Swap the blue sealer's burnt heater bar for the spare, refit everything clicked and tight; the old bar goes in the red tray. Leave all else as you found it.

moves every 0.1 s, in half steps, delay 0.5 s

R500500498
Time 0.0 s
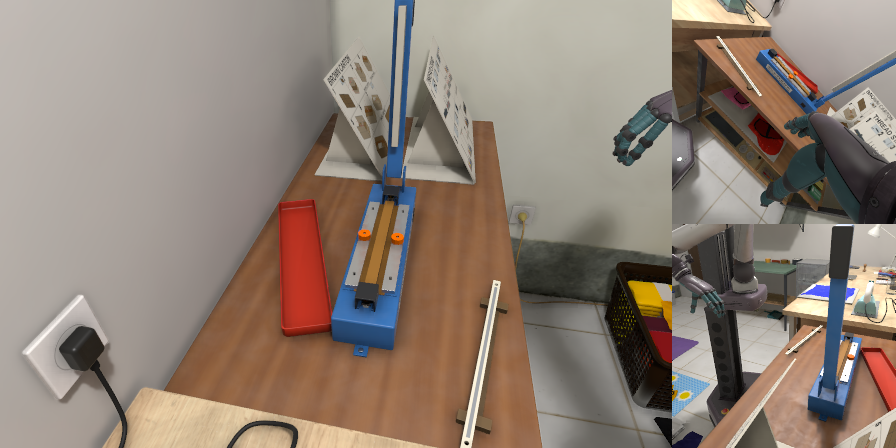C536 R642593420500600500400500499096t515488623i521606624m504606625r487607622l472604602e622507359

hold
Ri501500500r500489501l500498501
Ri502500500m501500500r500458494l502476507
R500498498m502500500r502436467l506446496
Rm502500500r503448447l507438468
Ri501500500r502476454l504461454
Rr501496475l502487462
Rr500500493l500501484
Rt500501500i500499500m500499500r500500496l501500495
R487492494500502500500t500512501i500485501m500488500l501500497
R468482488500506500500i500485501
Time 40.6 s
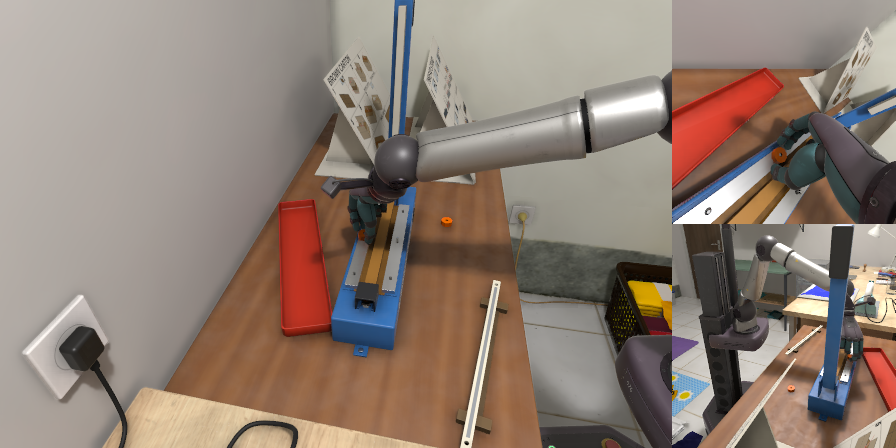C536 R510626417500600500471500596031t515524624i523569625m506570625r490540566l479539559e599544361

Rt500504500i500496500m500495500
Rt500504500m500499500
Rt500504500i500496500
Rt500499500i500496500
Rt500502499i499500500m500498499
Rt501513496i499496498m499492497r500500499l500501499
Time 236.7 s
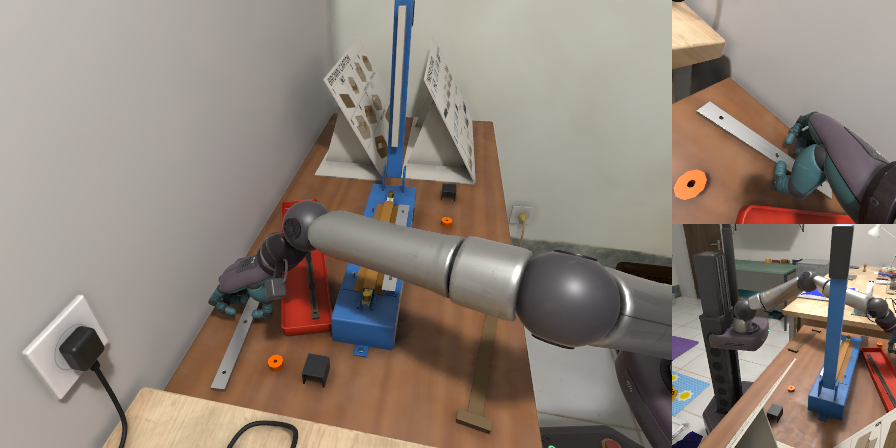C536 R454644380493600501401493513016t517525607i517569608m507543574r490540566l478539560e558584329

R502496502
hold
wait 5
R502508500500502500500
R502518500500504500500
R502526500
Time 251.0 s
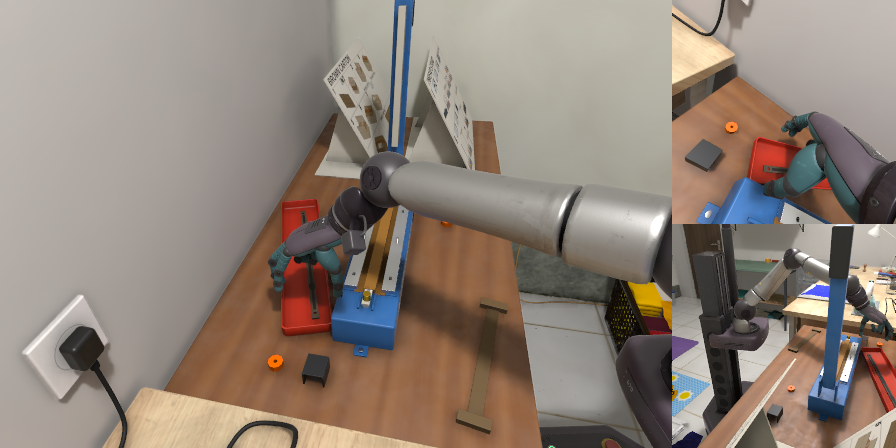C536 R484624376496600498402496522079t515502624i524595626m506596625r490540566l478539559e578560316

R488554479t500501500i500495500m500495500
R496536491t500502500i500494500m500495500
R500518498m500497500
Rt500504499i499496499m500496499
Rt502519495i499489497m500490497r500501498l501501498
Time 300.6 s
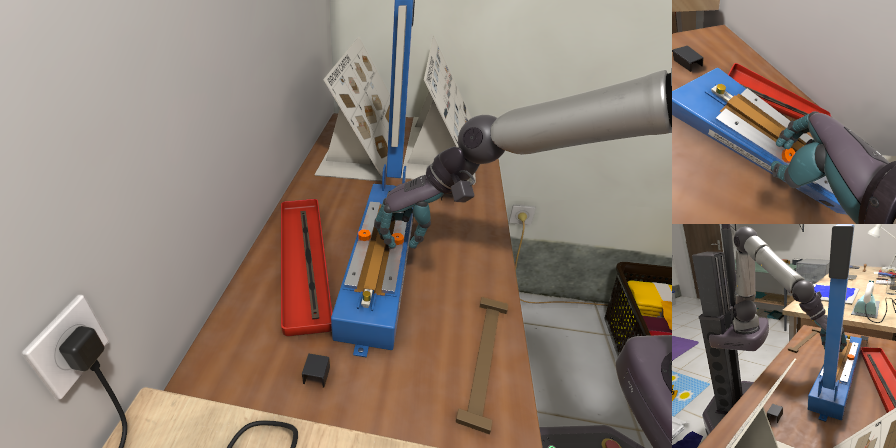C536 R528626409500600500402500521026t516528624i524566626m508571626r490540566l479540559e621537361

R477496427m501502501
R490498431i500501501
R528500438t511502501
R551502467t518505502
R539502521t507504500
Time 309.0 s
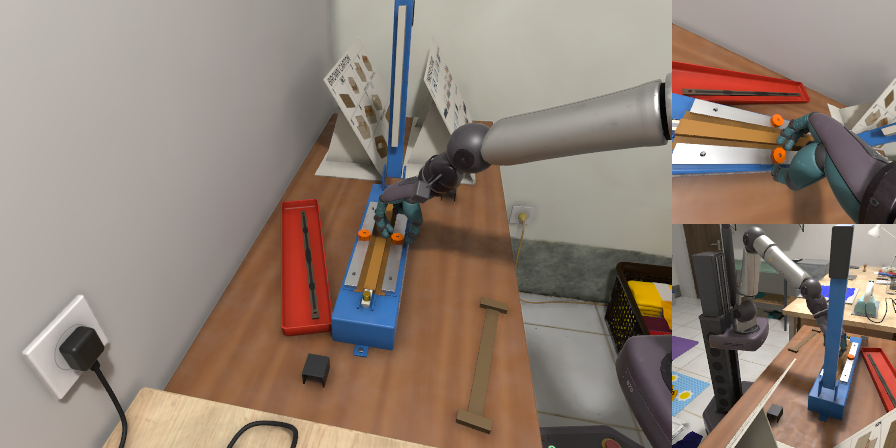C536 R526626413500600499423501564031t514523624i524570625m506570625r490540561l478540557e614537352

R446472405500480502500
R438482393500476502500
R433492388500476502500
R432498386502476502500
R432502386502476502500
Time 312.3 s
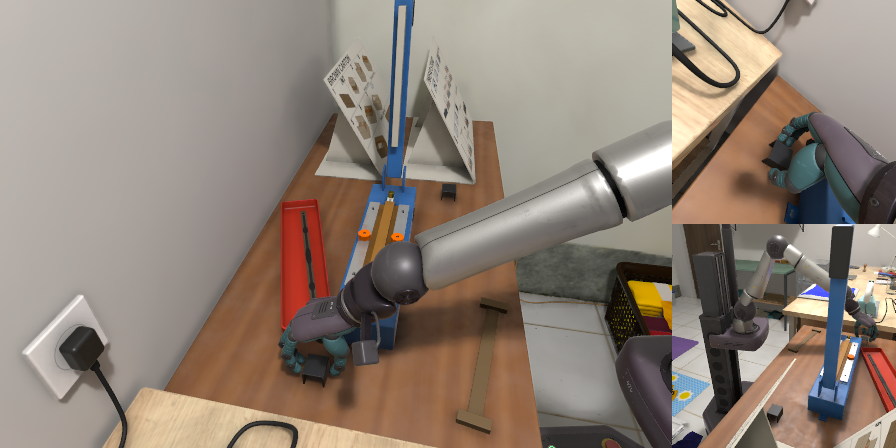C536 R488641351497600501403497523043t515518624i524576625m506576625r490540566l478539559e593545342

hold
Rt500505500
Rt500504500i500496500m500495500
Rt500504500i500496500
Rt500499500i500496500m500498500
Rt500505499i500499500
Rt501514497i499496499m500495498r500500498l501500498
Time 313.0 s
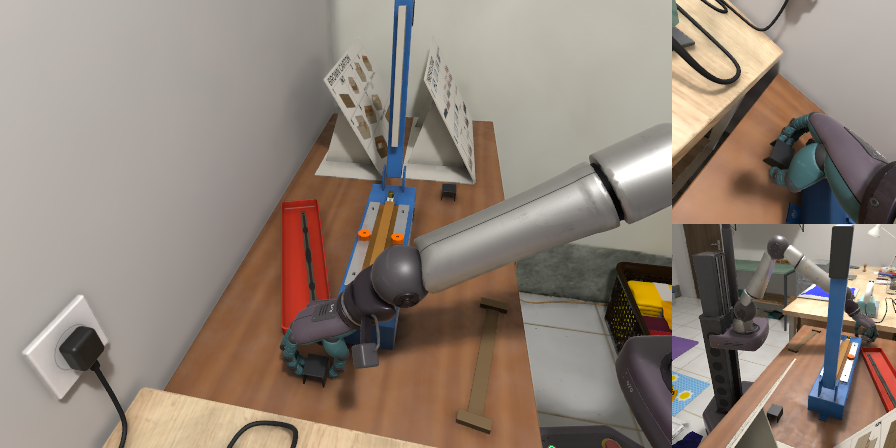C536 R488642351497600501403496523036t515521624i524572625m506572625r490540566l478539559e592545341

Rt502523494i499492498m500491497r500500497
Rt502523493i499490497m500489496l501500497
Rt502523494i499488497m500488496r500500497
Rt502522494r500500497l501500498
Rl501500498
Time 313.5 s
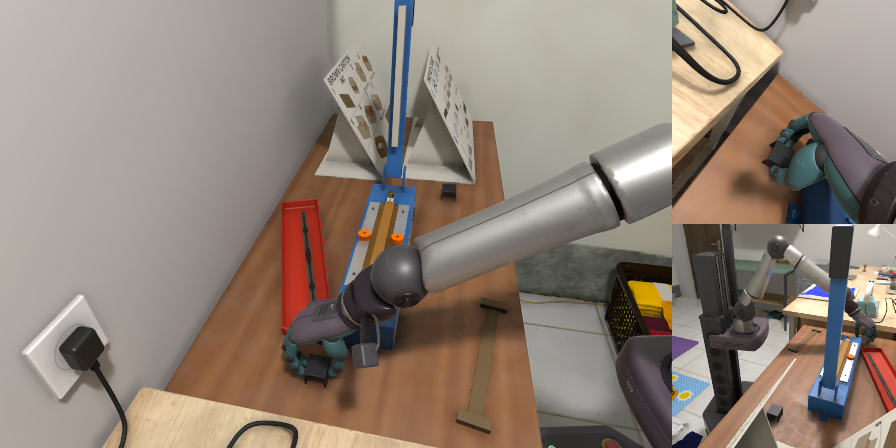C536 R488642351497600501403496523032t515522625i524569625m506569625r490540566l478539559e592545341

Rr500500497l500500498
hold
Rr500501497l500500498
R502496500
R506480499r500501498l500501498
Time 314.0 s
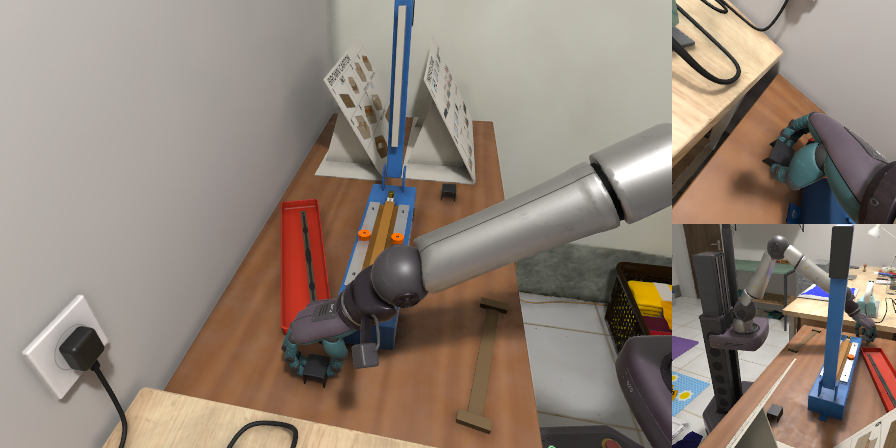C536 R488642351497600501403496523029t515525624i524569625m507569625r490540561l479539556e592545341

R512460500
R526432503
R543416510r499501499l500501499
R556406527
R565408545
R567422567498500500500r500502499l500501499
R564438583
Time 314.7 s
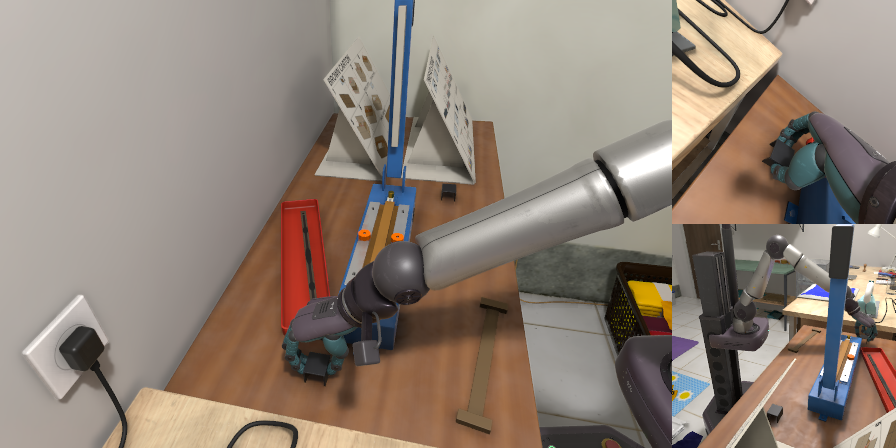C536 R488640351497600501403496523029t515525624i524569625m507569625r490541557l478540552e594544341

R558462592
R550484591
R538510578
R526528558
R516540533
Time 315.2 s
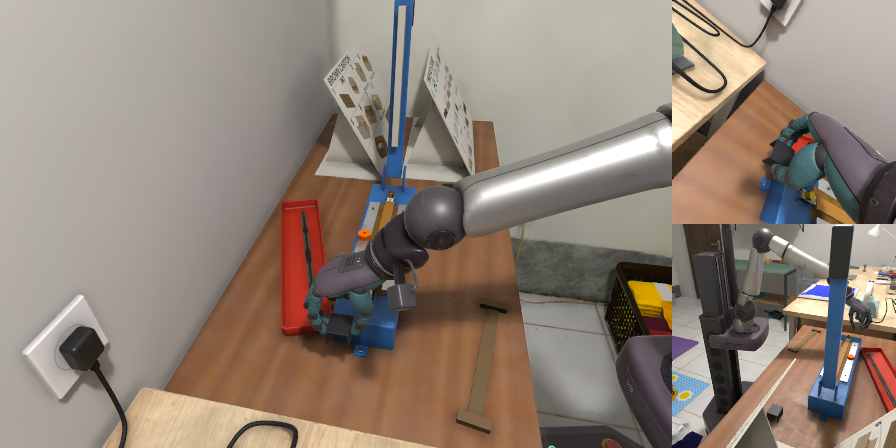C536 R499622357496600501403496523029t515525624i524569625m507569625r490542556l478541551e609538344

R507540516
R503526505
R502514500
hold
hold
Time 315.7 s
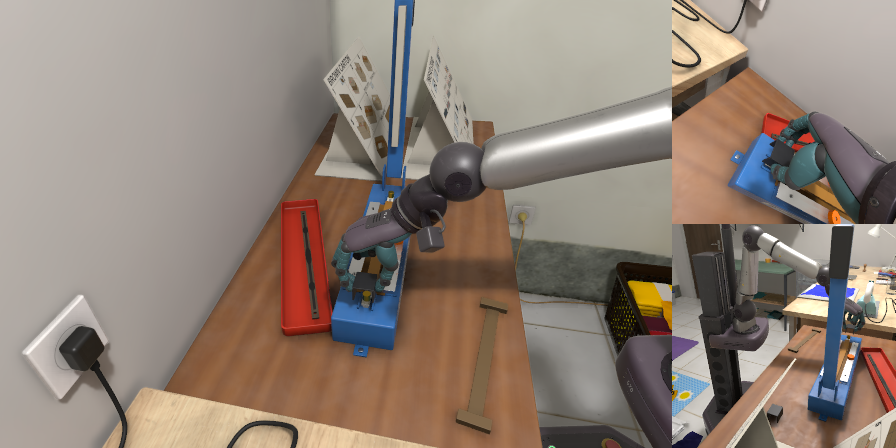C536 R508620374496600500403496523029t515525624i524569625m507569625r490543556l478542551e616536349

hold
hold
hold
hold
R502500500
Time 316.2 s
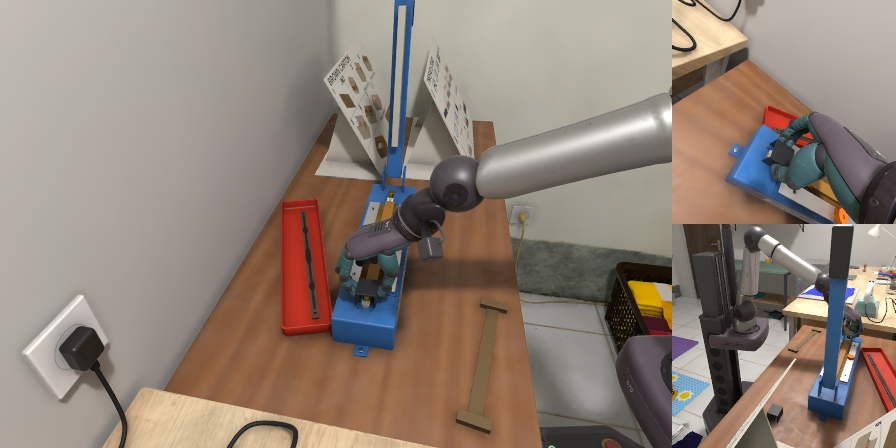C536 R509625376497600500403497523029t515525624i524569625m507569625r490543556l478542551e615537350

R502502500
R502506500
R502506500
R502506500
R502504500
Rt503522493
hold
R502500500
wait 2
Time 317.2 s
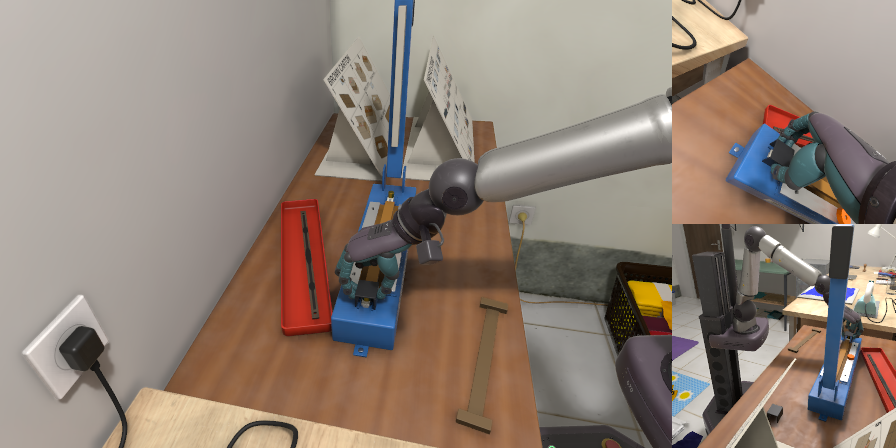C536 R509627376497600500403497523029t515525624i524569625m507569625r490543556l478542551e614537350

R502508500t503530490i498484496m499484494
R502518500t504532488i498483495m499483493
R504522501t504533488
R504526501
R504528501
Rt503534487m499484494
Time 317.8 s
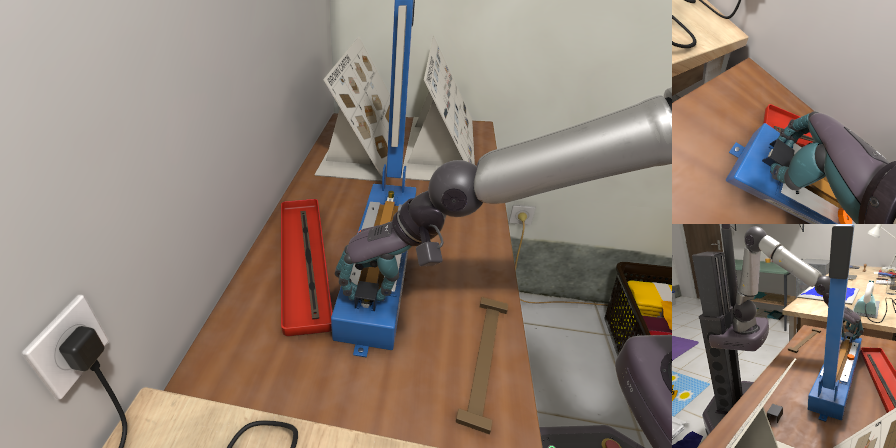C536 R509627376497600500403497523029t516525624i524569625m507569625r490543556l478542551e614537350

hold
hold
R502512500
R502500500
R502494500
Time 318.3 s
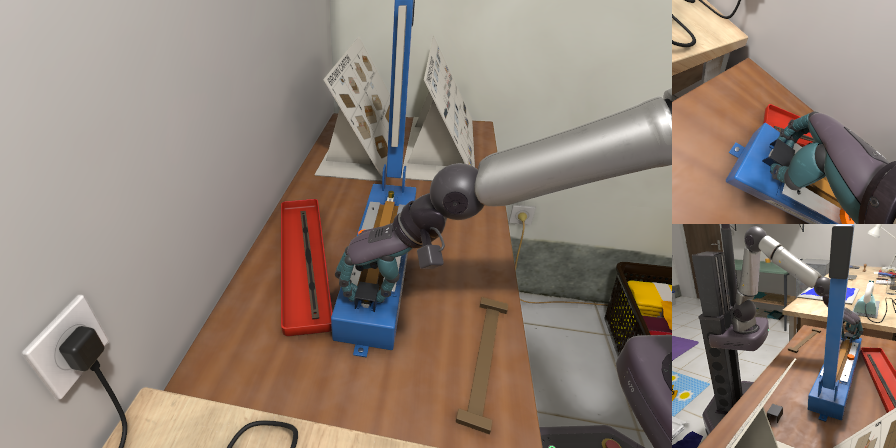C536 R509628376495600501403495523028t516525624i524568625m507568625r490543556l478542551e613537350

R502490500
hold
hold
hold
R502494500t502526492i498487497m499487496
R502496500t500509498i499496499m500495499
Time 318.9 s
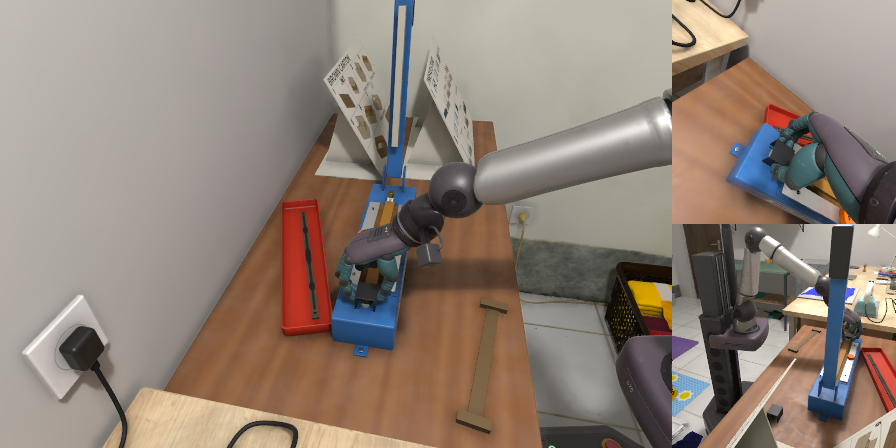C536 R509628376497600500403497523028t516525624i524568625m506568625r490543556l478542551e614537350

Rt500499500i500501500m500501500
Rt500497500i500503500m500503500
Rt500495500i500505500m500505500
Rt500494500i500506500m500506500r500498504l501498503
Rt500496500i500503500m500504500l500499503
Rt500499500r500498507l501498506
Rr500500504l500499503
R502496500t499500500i500501500m500501500r500500503l501498504
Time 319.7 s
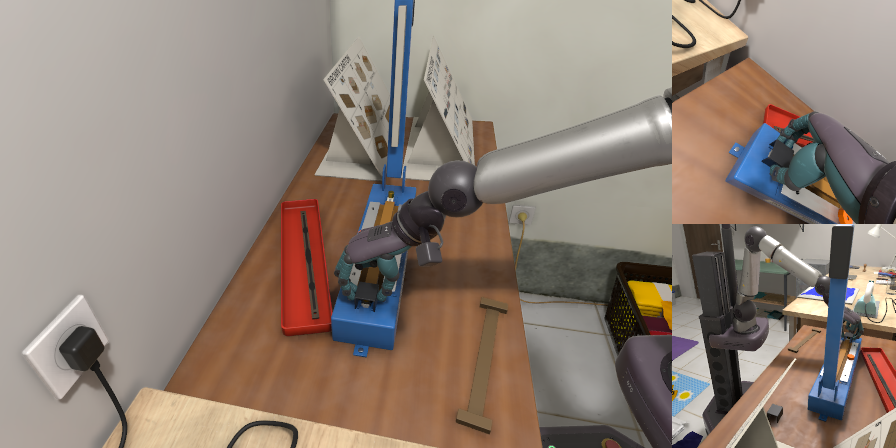C536 R509627376496600500403496523034t516522624i524571626m506571626r490543556l478542551e614537350

R504476501r500500502l501499503
R507454507r500500502
R526446537504500499500r500500502
R546454572511500498500r500500502l500500501
R563470601515500497500
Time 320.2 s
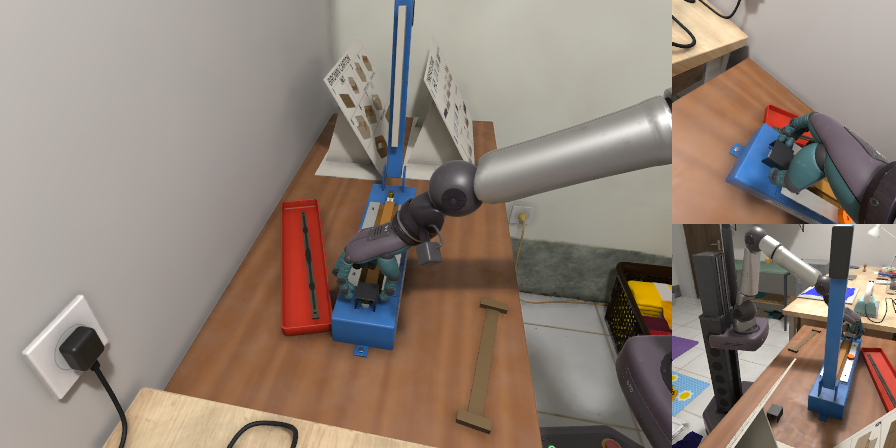C536 R509627376497600500403497523042t516518624i524575626m506575626r490541562l478540556e614537350

R573482613515500497500r500499501
R575490620515500497500
R577496622515500497500
R577500622517500497500
R575502622517500497500
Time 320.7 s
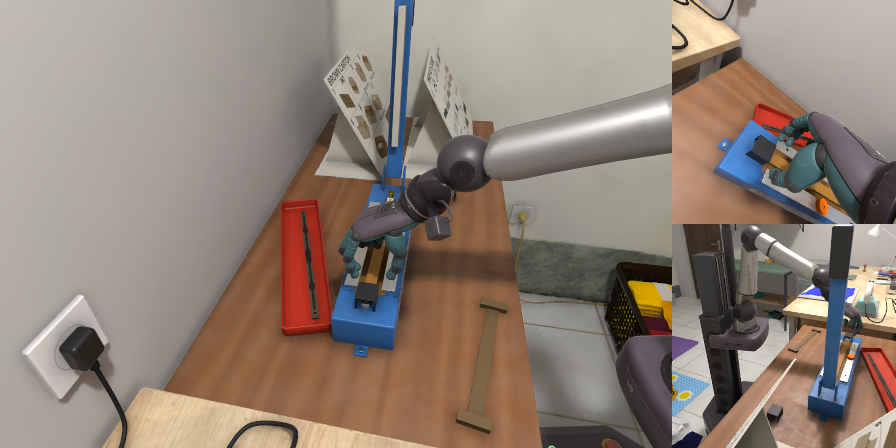C536 R513619383497600504403496523043t515518624i524576626m506576626r490541565l479539559e618536349

R575504622517500495500
R575506622515500495500
R575508622515500495500
R575510622515500497500
R573512621517500497500
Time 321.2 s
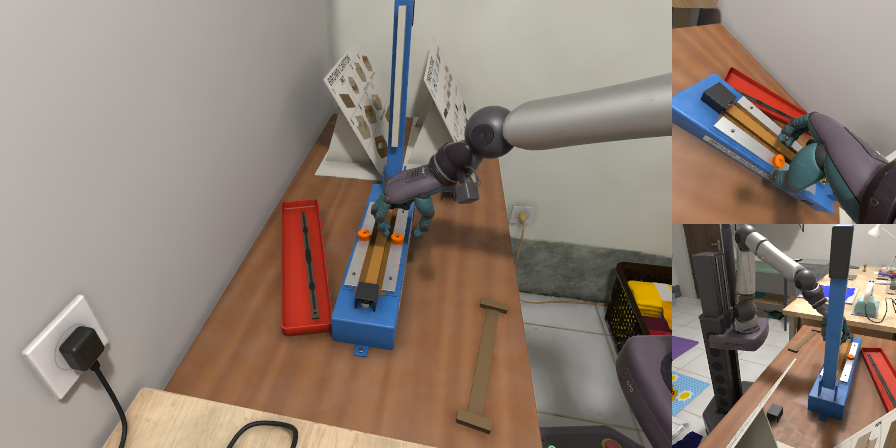C536 R528618409499599515403496522043t515518624i524576626m506576626r490540566l479539559e623535351

R573516621517500497500
R573520621517500497500
R571524621517500497500
R569530621517500497500
R566536618517500497500
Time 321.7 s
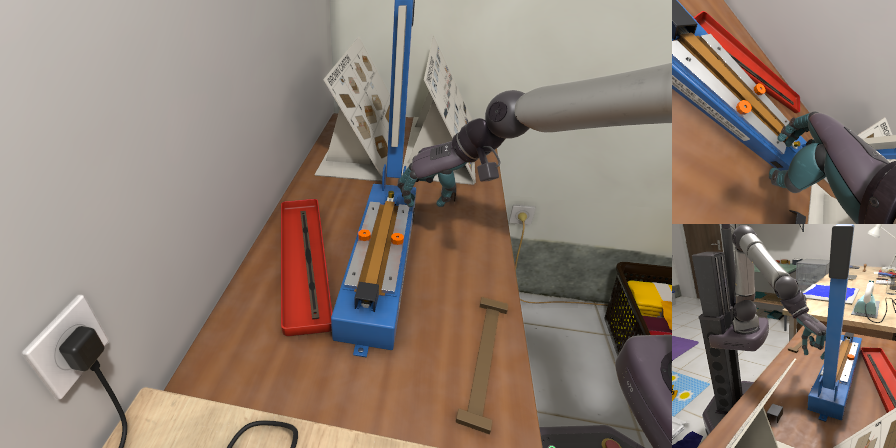C536 R544619434502597525402497522043t515518624i524576626m506576626r490540566l479539559e624536356

R558540606513500496500
R548544590511502498500
R534546567
R522544547
R512532525
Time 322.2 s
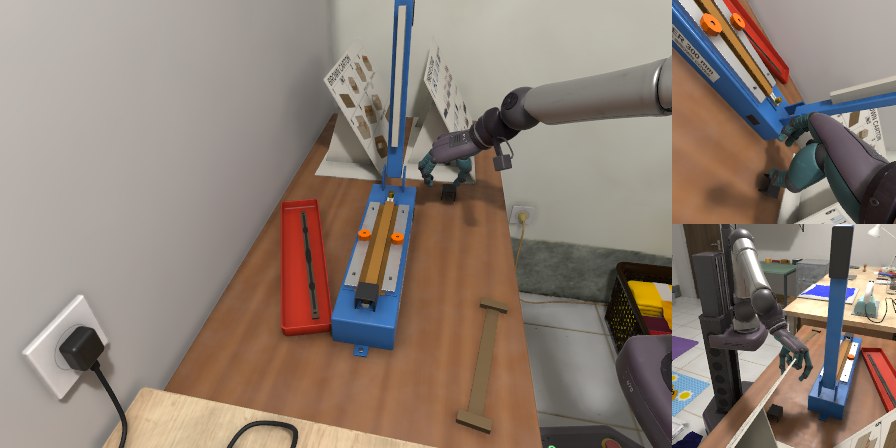C536 R558624460505593537402497521043t515518624i524576626m506576626r490540566l479539559e624538368

R504516511
hold
hold
hold
hold
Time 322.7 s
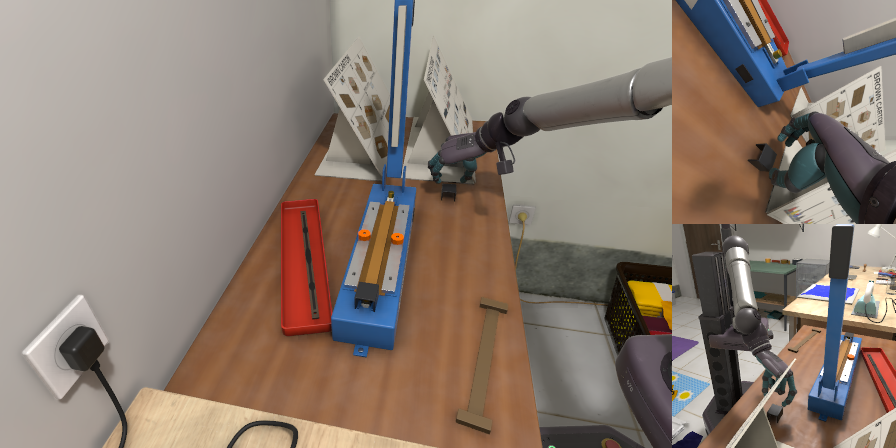C536 R567633477506591541402497522043t515518624i524576626m506576626r490540566l479539559e625544381

hold
hold
R501498496
hold
hold
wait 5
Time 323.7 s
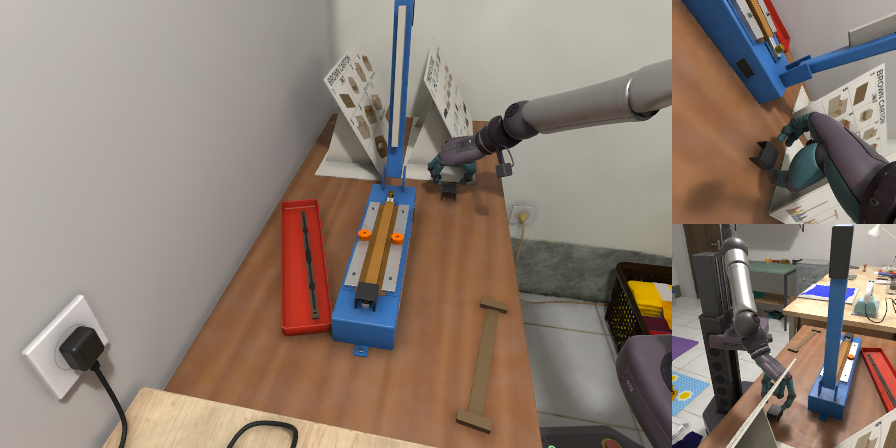C536 R567635477506591542402497522043t515518624i524576626m506576626r490540566l479539559e625545383

R500514500500498500500
R502528500
R502538500500498498500
R500538498
R500530498
R500520498
hold
R500504498
hold
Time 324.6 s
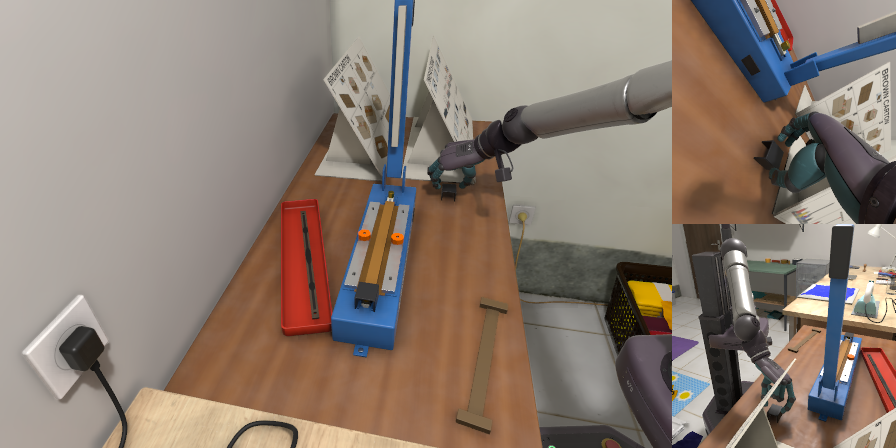C536 R567638477506591542402497521043t515518624i524576626m506576626r490540566l479539559e625546385

hold
hold
Rt500505500i499494500m500494500
hold
Rt500505500i500494500m500494500
